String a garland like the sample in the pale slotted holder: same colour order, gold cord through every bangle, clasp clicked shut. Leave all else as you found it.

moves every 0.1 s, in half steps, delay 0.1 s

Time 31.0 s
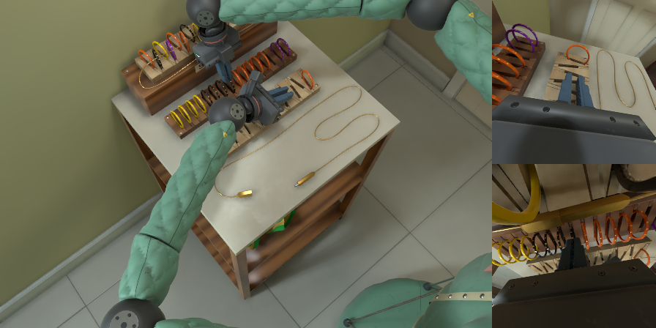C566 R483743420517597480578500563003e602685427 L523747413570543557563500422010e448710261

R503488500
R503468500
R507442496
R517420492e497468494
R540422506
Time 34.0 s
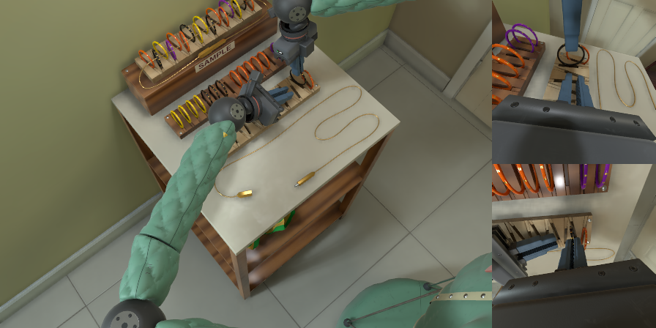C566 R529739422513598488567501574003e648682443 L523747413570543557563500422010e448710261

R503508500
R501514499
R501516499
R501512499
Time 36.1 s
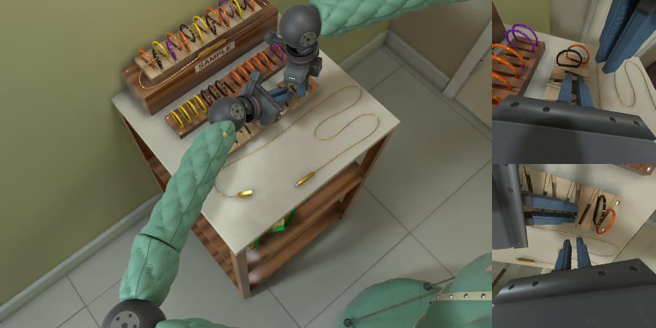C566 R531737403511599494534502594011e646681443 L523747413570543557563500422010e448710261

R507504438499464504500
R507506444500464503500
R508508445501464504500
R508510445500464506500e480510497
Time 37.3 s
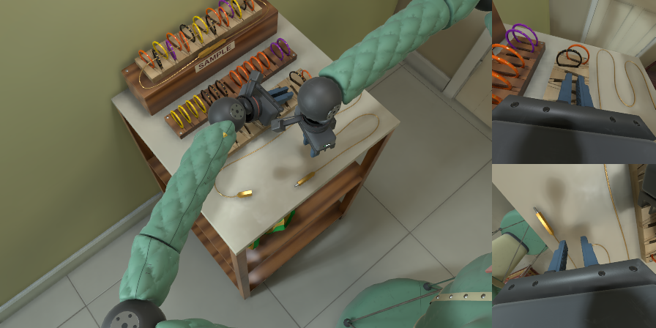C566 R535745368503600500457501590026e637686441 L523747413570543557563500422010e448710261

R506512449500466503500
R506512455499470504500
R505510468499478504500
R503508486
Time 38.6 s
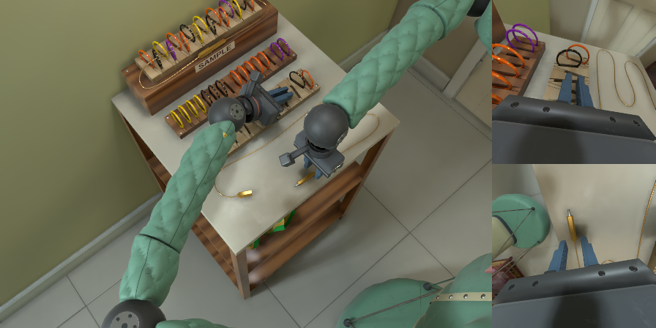C566 R536750357500600500436500577026e631689440 L523747413570543557563500422010e448710261

hold
R503498500
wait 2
R501506499501502501500
R501516499501506501500
R503522497500510500500
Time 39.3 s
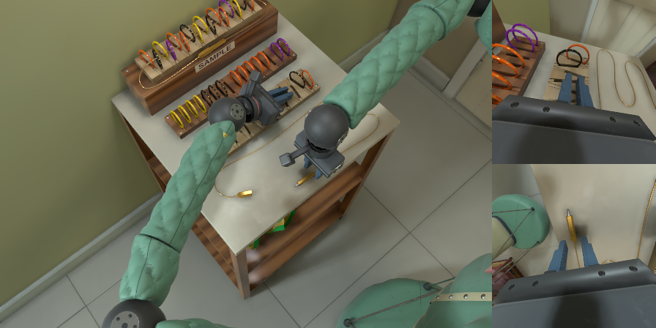C566 R536752357499600500437499578026e631690440 L523747413570543557563500422010e448710261

R503522497500510500500
R501514499
hold
R501498499500500500500
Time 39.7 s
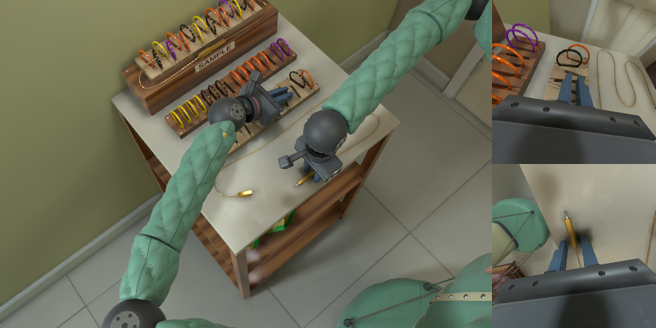C566 R536755357500600500441500581026e630692440 L523747413570543557563500422010e448710261

R501498499500500500474
hold
hold
hold
hold
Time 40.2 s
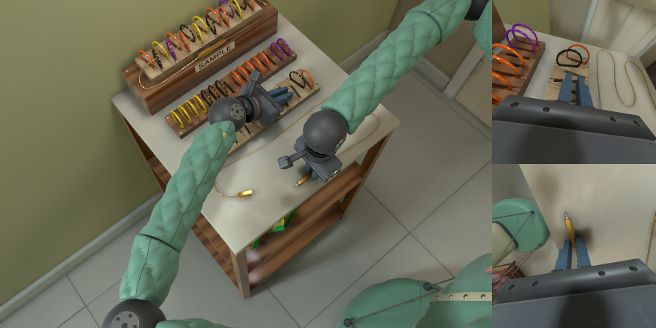C566 R536755357500600500441500581010e630692440 L523747413570543557563500422010e448710261

hold
R513480507
R522466520
R532458547
R538464571e578488517
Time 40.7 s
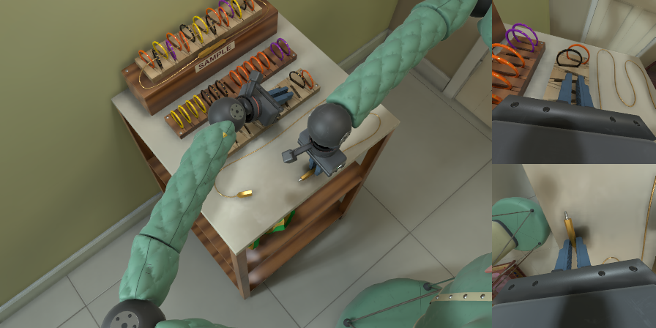C566 R539751360499600500441499581010e633691441 L523747413570543557563500422010e448710261

R540478590500498500500e589496517
R535490597e585504513
R532496600500498500500e582510510 L503498500
R532496600500498500500e579508507
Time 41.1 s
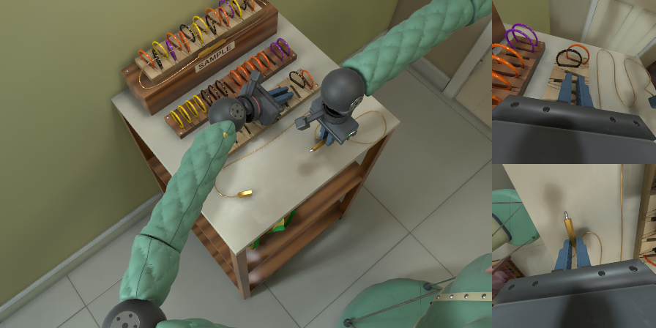C566 R547747382499600500440500580010e656689445 L523747413570543557563500422010e448710261

R535496600501498499500
R534494595501498499500
R532494597
R532496600501498501500
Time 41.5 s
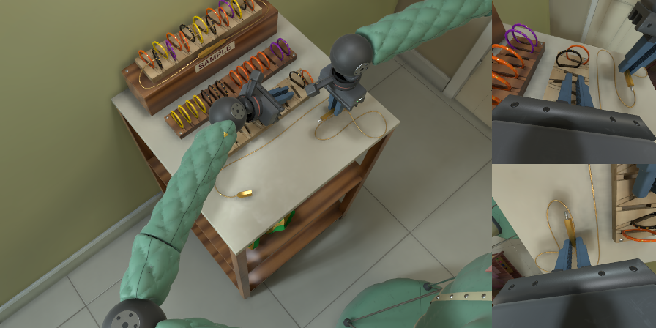C566 R554747404500600500439500579010e673690445 L524747413570543557563500422010e448710261

R530496599501496501500e550506497
R520498598e537504498
R500500600e507504499
R477506589 Le503506509
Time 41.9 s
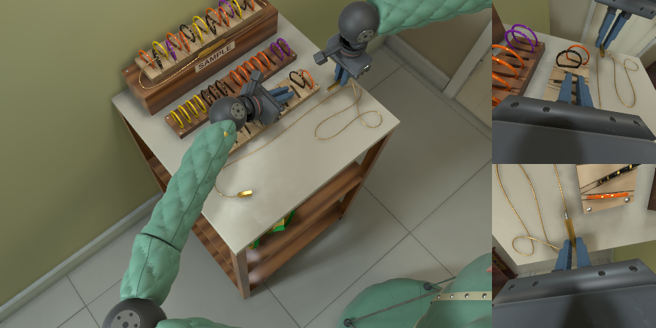C566 R557747425499600500437500578010e682690445 L524747413570543557563500422010e448710261

R458508563
R450506532
R463504508
R483498497
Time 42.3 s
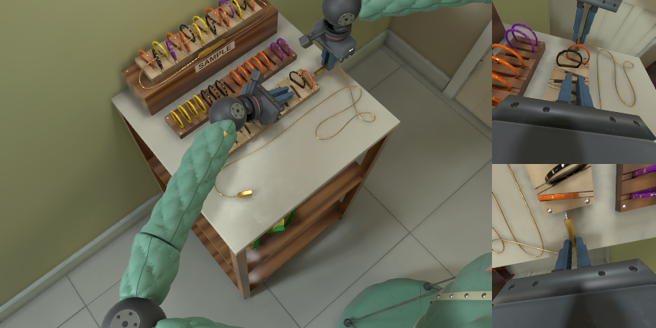C566 R549749435500600500437500578010e675691445 L524747413570543557563500422010e448709261

R496496493
hold
hold
hold
hold
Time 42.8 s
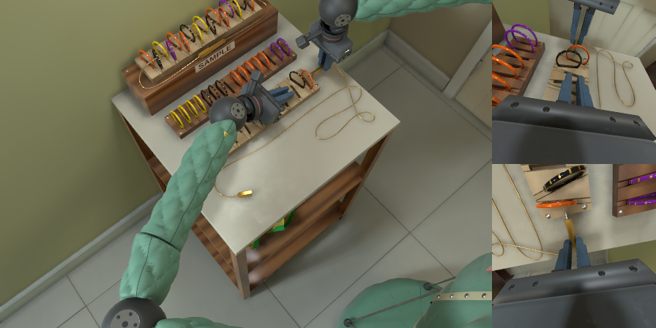C566 R548749434500600500437500578010e675691445 L524747413570543557563500422010e448709261

hold
R499494496 L499496496
hold
R499496496
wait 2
R489496489
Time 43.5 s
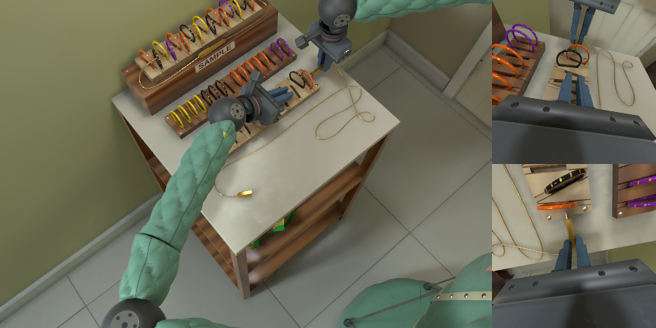C566 R548749434500600500437500578010e674691445 L523747413570543557563500422010e448709261

R478498477
R471498470
R469498468
R474500470
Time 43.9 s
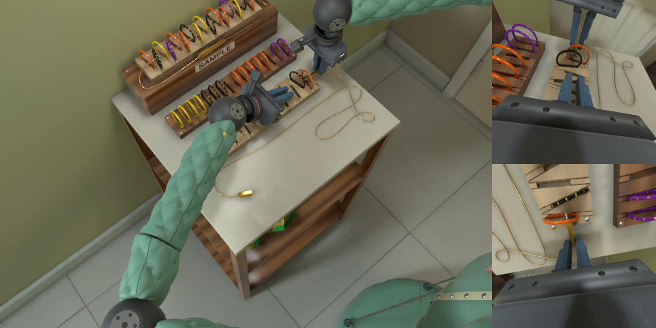C566 R543749430500600500437500578010e668691445 L523747413570543557563500422010e448709261

R482502476
R490500484
R496498493500498500510
R500496497500500500508
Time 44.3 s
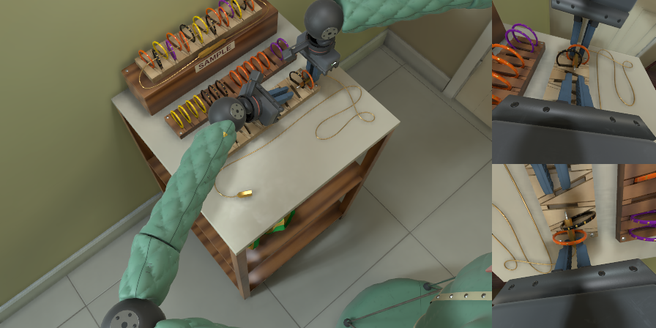C566 R540750426500600500437500578010e665692445 L523747413570543557563500422010e448709261

R501496499500500500500
hold
hold
R500498497
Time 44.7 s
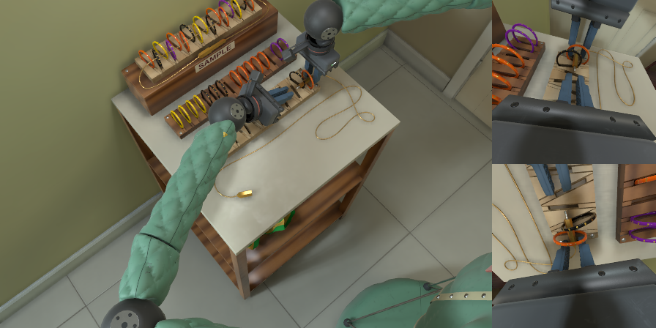C566 R539750426500600500437500578018e665692445 L523747413570543557563500422010e448709261

hold
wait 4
R501468499e487486498
R500440500500502500493
R493436504500506500500
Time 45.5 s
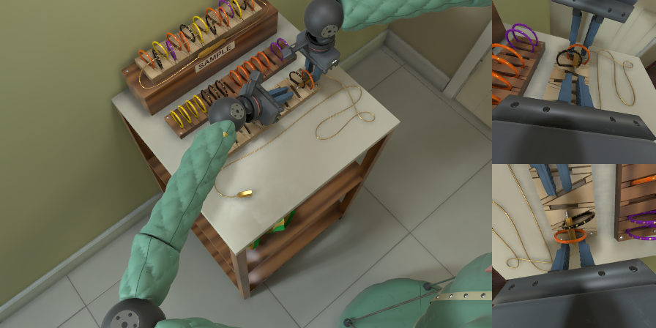C566 R539746426500600500437500578018e665690445 L523747413570543557563500422010e448710261

R484450510500514497500
R473472518500524494500
R466484525499532493500
R463490528499538493500
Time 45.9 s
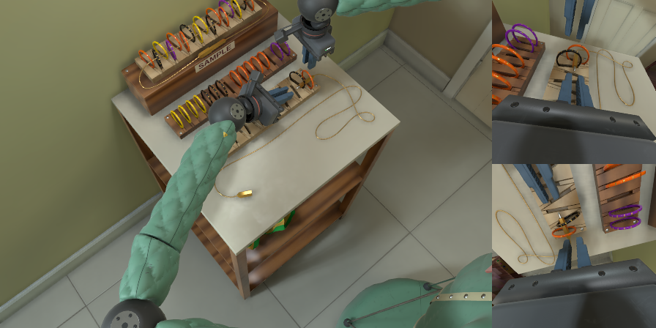C566 R534738430503600499451502587011e658686445 L523747413570543557563500422010e448710261

R463492528500540494500e442496495
R463494528500538494500e444496493
R464494526500536494500e439498492
R463496525500538492500
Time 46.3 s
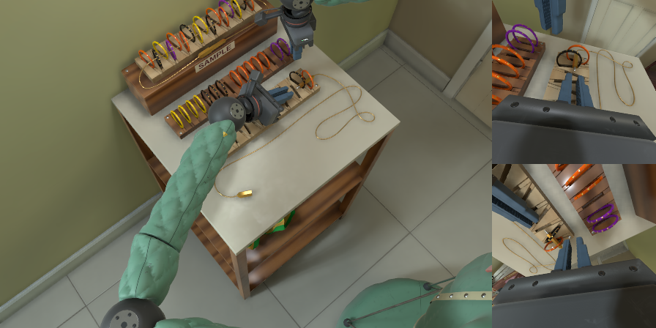C566 R526737436507600497477505597011e649684443 L523747412570543557563500422010e448709261

R461492521500538492500
R462494512500536494500
R459496506500538494500
R446496493500538494500
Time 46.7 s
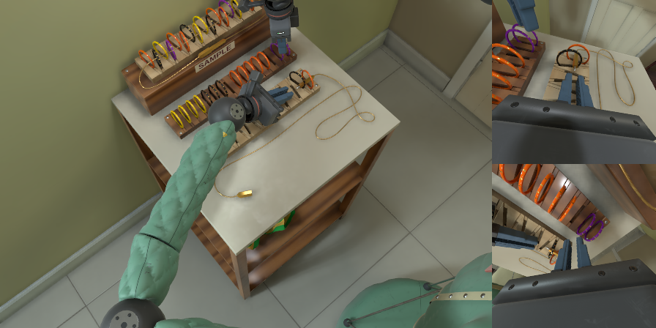C566 R517736439512599494506506600011e638683441 L523747413570543557563500422010e448709261

R428496480500538494500e406502474
R417498460500536494500e397504469
R415500443500536494500e396508464
R415502435499538493500e393512459
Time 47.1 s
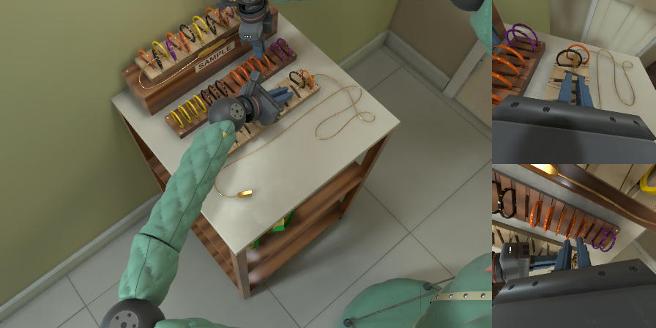C566 R501737432514598490533505594011e620682436 L523747412570543557563500422010e448709261

R415500435499538493500e390510453
R415500435500538494500e396514450
R415500435500538494500e393512445
R416500436500538494500e395514440
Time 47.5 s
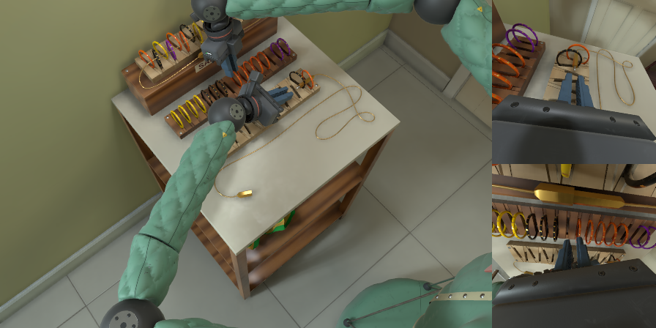C566 R482737418516597485558503581011e601683426 L523747412570543557563500422010e448709261

R416500436500536494500e395516435
R426500444500532494500e408520436
R440500455500528497500e425520445
R466500474500516500500e450516462
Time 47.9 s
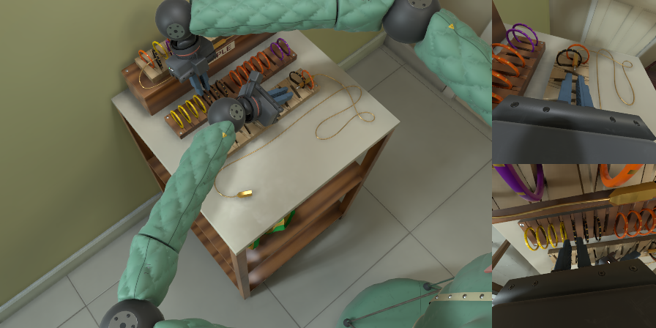C566 R465738406517597481576500565011e584684415 L523747412570543557563500422010e448709261

R493502490
R504500501500500500500
R504498501 L503496500
hold
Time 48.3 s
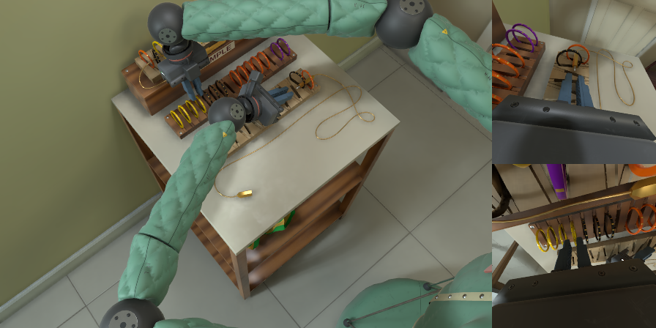C566 R464739405516597480578500563011e583684414 L523747412570543557563500422010e448709261

hold
hold
hold
R506496500 L504498501
R507496502 L506498503
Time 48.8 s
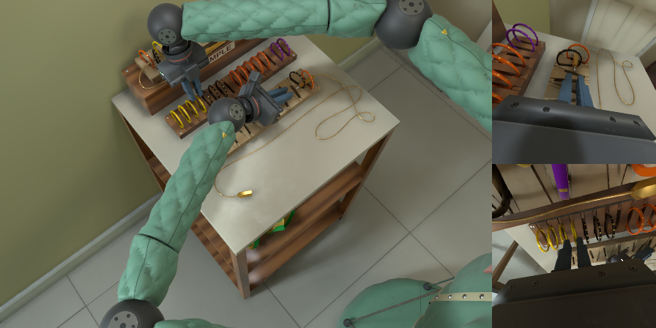C566 R464739405516597480578500563011e583684414 L523747412570543557563500422010e448709261

hold
R504498501
hold
hold
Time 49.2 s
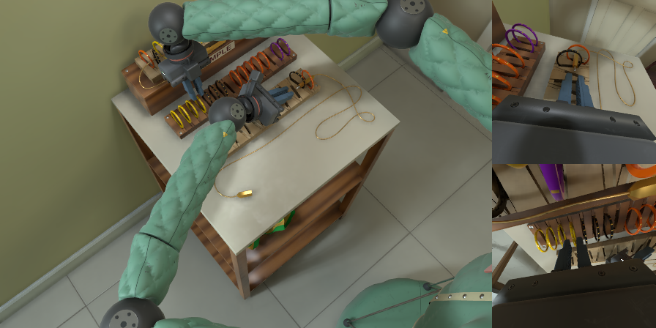C566 R464739405516597480578500563011e583684414 L523747413570543557563500422010e448709262

R503506500
R504514499
R504516499
R503512500
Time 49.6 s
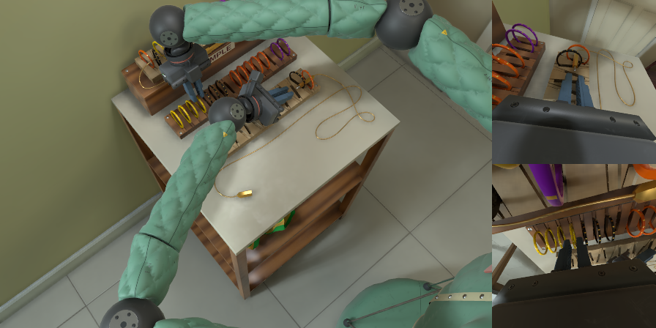C566 R465741405516597480578500563011e583685414 L523747413570543557563500422010e448709262

hold
hold
hold
hold
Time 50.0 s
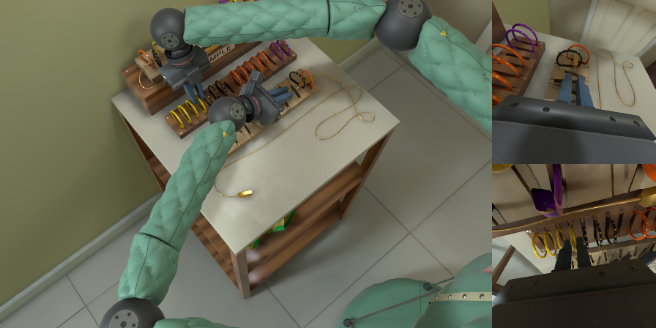C566 R464743405516597480578500563011e583686414 L524747413570543557563500422010e448709262

R503498500500500500489
hold
hold
hold
R504492499
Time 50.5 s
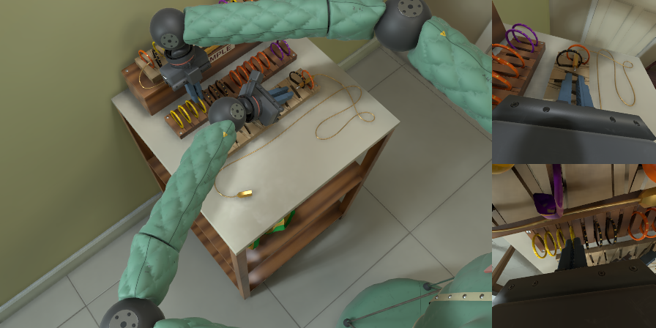C566 R464743405517597480577499563003e583686414 L523747413570543557563500422010e448709262

R504476499
R504456499
R511430495e496474490
R526418495e504466499
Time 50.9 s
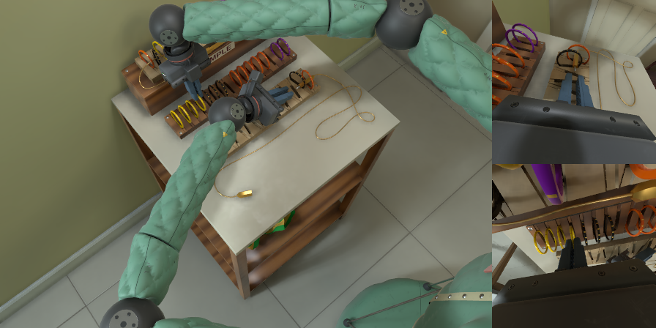C566 R465739405516597480578500563003e583685414 L523747413570543557563500422010e448709262

R551430518e532476519
R573462544e555498536
R587482564e566508545
R589494567e570510544
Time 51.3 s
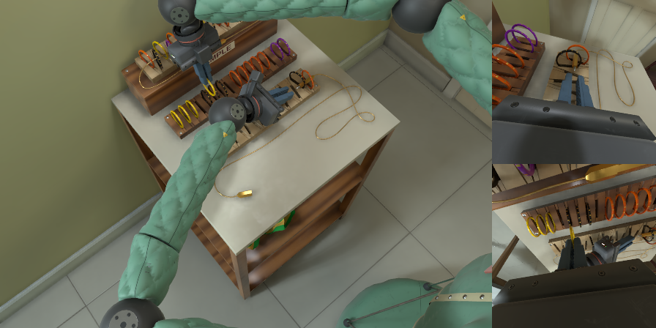C566 R476725411516597481578500563003e597677423 L524747413570543557563500422010e448709262

R589498567e570510541
R591498562500502500500e571512539
R591498548503502503500e579510538
R591500528508504506500e584502535
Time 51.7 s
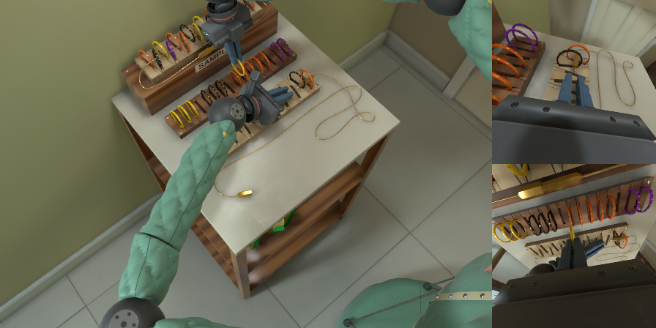C566 R495725425516597481578500562003e616677433 L523747413570543557563500422010e448709261

R585502504518508513500
R578506486525510517500
R574506470529512519500
R573508463529514519500
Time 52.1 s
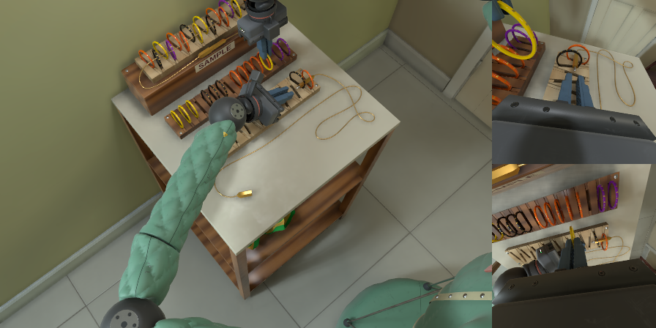C566 R512727425505600494582499558003e638674440 L524747413570543557563500422010e448709261

R569514462528512520500
R563522464525510517500e559500509
R547540468515508510500e538510508
R532550475
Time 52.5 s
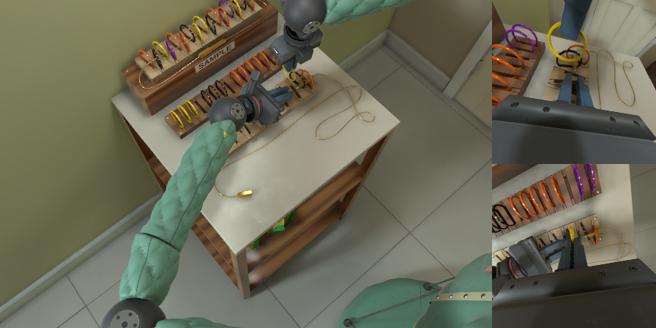C566 R526731418491599515586500551003e653673443 L524747413570543557563500422010e448709261

R516540485
R506518494
R500502497
hold
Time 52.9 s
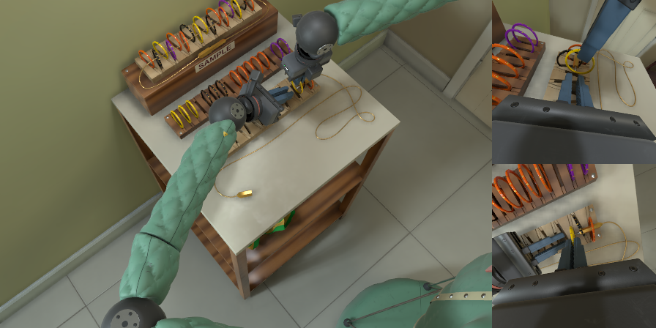C566 R529739415491598515587500550003e654676443 L524747413570543557563500422010e448709262

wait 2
L501496499
hold
R500498497 L500496497
R499498496
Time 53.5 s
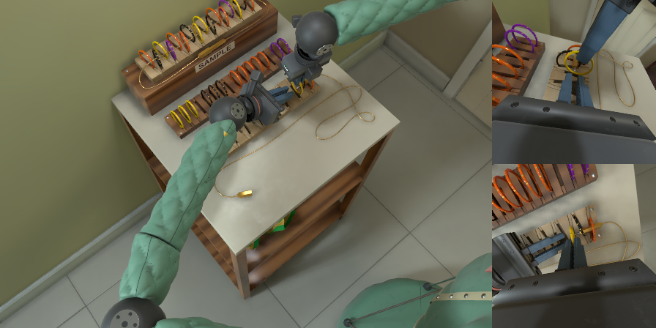C566 R529739415491599515587500550003e654676443 L524747413570543557563500422010e448709261

L500496497
hold
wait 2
R503500500
R504506499
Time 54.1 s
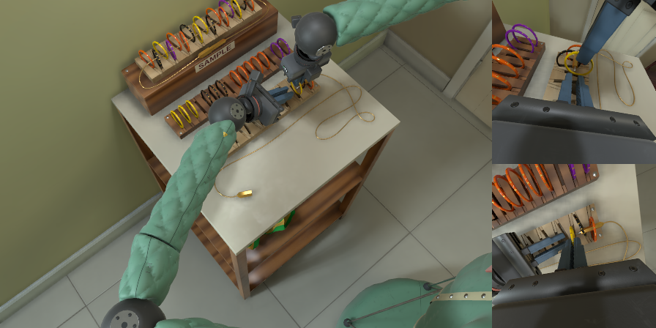C566 R528739415491598515587500550003e654677443 L523747413570543557563500422010e448709261

R504514499
R501516499
R499512499
R500504497
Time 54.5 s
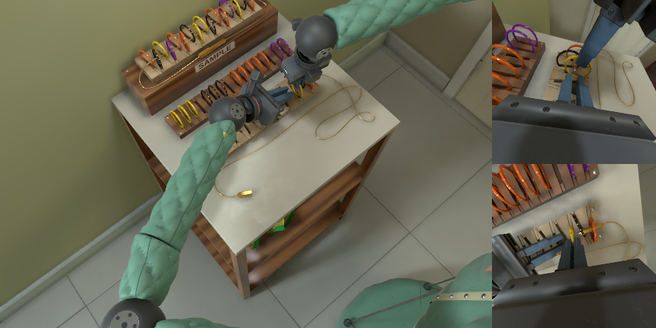C566 R528742415491599515587500550003e654678443 L523747413570543557563500422010e448709261

hold
R501498499
hold
R501498499501500501510
R501498499501500501508
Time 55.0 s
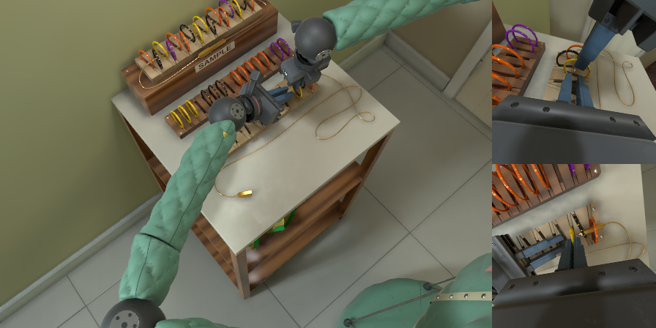C566 R528743415491599515587500550003e654679443 L524747413570543557563500422010e448709261

hold
hold
R501494499
R501480499
